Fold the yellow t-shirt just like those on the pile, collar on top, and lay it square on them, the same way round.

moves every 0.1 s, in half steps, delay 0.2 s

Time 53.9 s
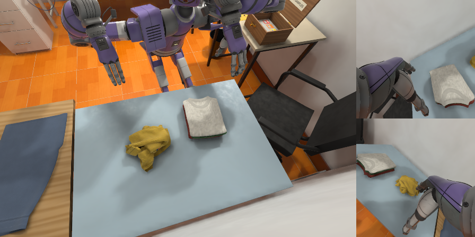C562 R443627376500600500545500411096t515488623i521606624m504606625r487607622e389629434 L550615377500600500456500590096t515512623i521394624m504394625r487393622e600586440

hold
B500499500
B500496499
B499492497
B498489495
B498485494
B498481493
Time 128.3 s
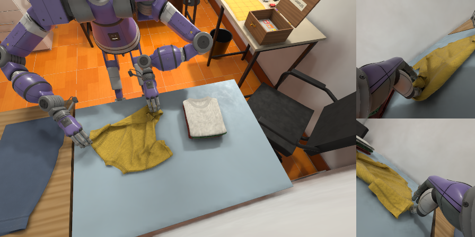C562 R404682322536584461557447437016t515531624i521562625m504562626r487563621e316637401 L473680365511591459477542588020t515471624i521436625m504436625r487436622e534633429

Rt500497500 Lt500509500r500496500
hold
Lt500502500
Rt500495500i500504500m500505500r500504500 Lt500507500i500493500m500494500r500494500
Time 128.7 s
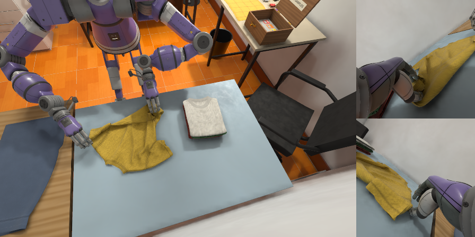C562 R404682322536584461557447437026t515526624i521567625m504567626r487568621e316637401 L473680365511591459477542588038t515482624i521429625m504429625r487429622e534633429

Rt500493500i500507500m500507500r500507500 Lt500509500i500492500m500492500r500492500
Lt500509500i500493500r500493500
hold
hold
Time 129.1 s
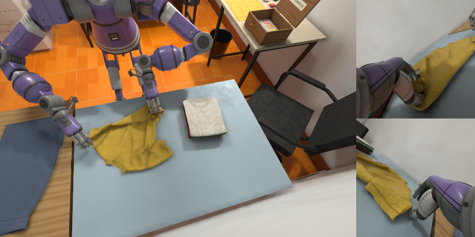C562 R404682322536584461557446437037t515521624i521573625m504573626r487574621e316637401 L473680365511591459477542588053t515490624i521422626m504422625r487421622e534633429

Rt500498500 Lt501500500
Lt501498501
Lt500495501i500502500m500501500r500504500
Lt500490500i500505499m500503499r500506500
Rt500498501 Lt500488499i500506499
Rt500497501 Li500505499m500504499r500505500
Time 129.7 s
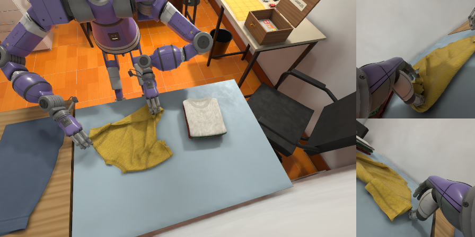C562 R404682322536584461557447437039t515520624i521574625m504574626r487575621e316637401 L473680365511591459477542588052t515488624i521422625m504421625r487422622e534633429

Lt500496500i500503500m500503500r500504500
Rt500496500i500501500m500501499r500501500 Lm500503500r500504500
R494492506t500495500 L499490507t500502501i500499501m500500501r500501500
R490480513m500501500 L497478514i500498500r500497500
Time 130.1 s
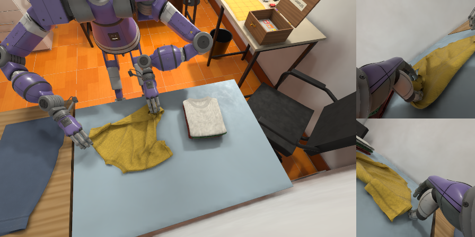C562 R404682322536584461557446437039t515520625i521574625m504574626r487575621e316637401 L473680365511591459477542588037t516478624i521428625m504426625r487429622e534633429

R483464520t500496500i500503500m500504500r500503500 L494462520t499509500i500491500m500492500r500489500
R479454524t500499500 L496462518t499510500i500490500m500491500r500487500e506486497
R483464517 L497478508
Lt500504500
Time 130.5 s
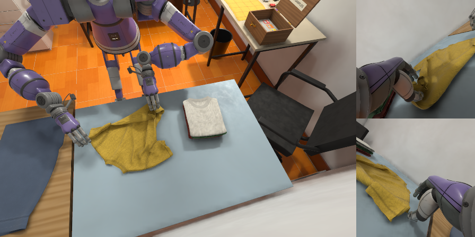C562 R401677325536584461557446437047t515515625i521577625m504577625r487577621e311631404 L472674369511590459478543588047t515484624i521422625m504422625r487423622e535631429

hold
hold
hold
hold
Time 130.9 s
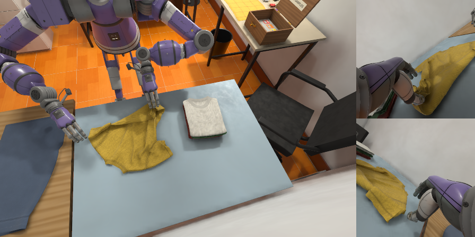C562 R400674326536585461557447437048t515515625i521578625m504579625r487579621e310629404 L472673369511591459478542588058t515489624i521417625m504417625r487416622e535631428

R501486501504504504500t500497500i500503500m500503500r500503500 L503492492507502501500t500501500i500499500m500499500r500499500
R503470500508510506500t500494500i500506500m500506500r500506500 L504478482514504503500
R503454500513516510500i500506500 L507462473521506504500m500499500
R501446501515520513500 L510456468527508507500
R503446503518522513500 L510454462530510507500
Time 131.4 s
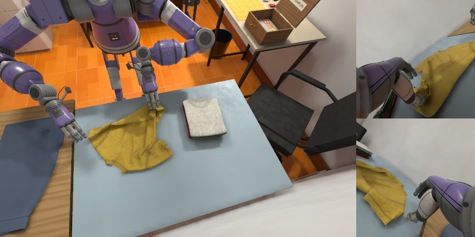C562 R400670327532587463555451432056t515511625i521582625m504583625r487583621e310626402 L473670367509593465479536591059t515490624i521416625m504416625r487415622e536626427

R504456501517524511500 L509458460528510506500e506444483
R506464500514526509500 L509462458520508506500e502454484
R506474500513528504500 L509468458510506504500
R504476499513530502500 L509468455504506501500
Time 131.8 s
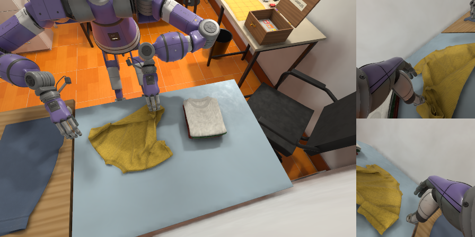C562 R400659327518594470546465418060t515509625i521584625m504584625r487584621e313624396 L475660359503599484484516597059t515490624i521416625m504416625r487415622e538614424

R506478497513530502500e531510464 L508470453503506500500
R507480496513530502500 L506474452503506500500
R507482496511530500500 L506474449503504500500
R509482494510530502500 L503474446503504500500
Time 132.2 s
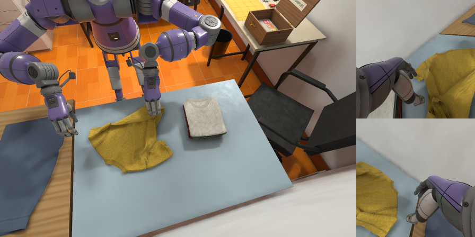C562 R401654327511596476527474407060t515509625i521584625m504584625r487584621e320627388 L476654349501599488488512599059t515490624i521416625m504416625r487415622e536610421

R509482494510528502500 L503474446501506501500
R511484494511528500500 L502476445501506501500e485480473
R511486494511530500500 L502478442503506500500
R511488494513530502500 L501480438
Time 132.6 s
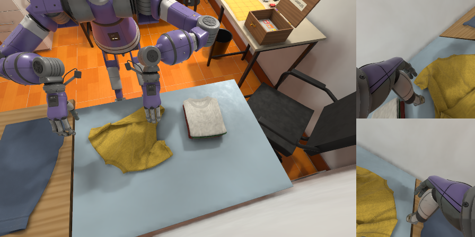C562 R403650326506598482506482402060t515509625i521584625m504584625r487584621e330630380 L477648338500600491492509599059t515490624i521416625m504416625r487415622e533607415

R511488492511530503500 L499482436500504500500
R513490490511530503500e553492468 L499484434503506500500
R514492492511530500500e546482469 L499486434503506500500
R516496490511530500500e543472469 L498490432501506501500
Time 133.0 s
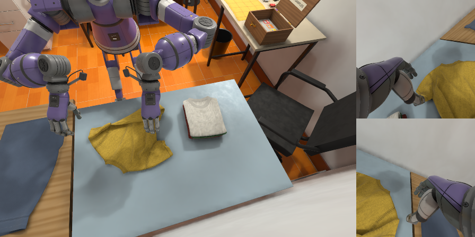C562 R405648325502599490483490402060t515509625i521584625m504584625r487584621e342630372 L477644324500600493496507600059t515490624i521416625m504416625r487415622e527605407

R516496490510528502500e534464472 L499494434500506500500
R513496490508522500500e524456476 L499492442500504500500
R507500493506516500500e511462483 L499498459500502500500
R503500497503510500500e506478492 L499500479
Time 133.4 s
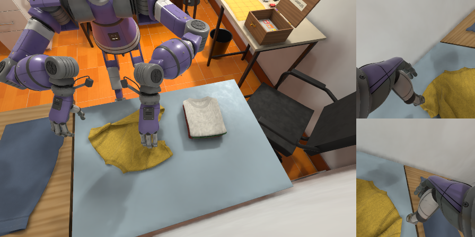C562 R408646323500600498462498407060t515509625i521584625m504584625r487584621e349623366 L477641309499600494500506600059t515490624i521416625m504416625r487415622e518603399

hold
L500500500500500500500
hold
hold
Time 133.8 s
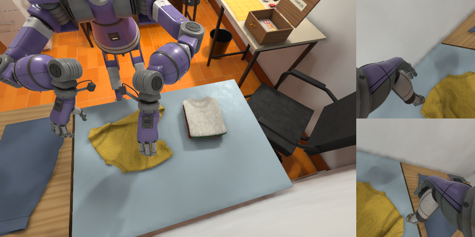C562 R409646323500600500457500410060t515509625i521584625m504584625r487584621e350620365 L477641306499600495501505600059t515490624i521416625m504416625r487415622e516603397

R503506497t500502500 L496510493m500501500r500501500
R506516492500502500500t500503500i500497500m500497500r500498500e503494497 L492522486500498500500t500498500i500502500m500502500r500502500
R509528486500504500500t501505500i500498500m500499500e504490496 L486536480501496499500t500495500i500503500m500501500
R509534483500506500500t500502500m500498500e507492496 L485544476501496499500t500498500m500502500r500502500
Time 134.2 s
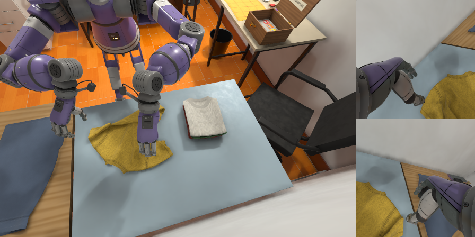C562 R409647322500600500457500410059t515510625i521584625m504584625r487584621e350619365 L476643305499600495501505600059t515490624i521416625m504416625r487416622e514604396

R510538485t500501500i500499500r500497500e509502497 L483550474503496500500t500498500m500501500r500503500
R509540483500504500500t500505500i500496500m500498500r500496500e513510499 L486550477501494501500t501494500i500504500m500503500r500504500
R509542486500506500500t500502500m500496500 L487550479500494500500t500497500i500503500m500504500
R507544487500506500500t500503500i500498500m500499500r500496500 L489552480501496499500t500497500m500502500r500504500
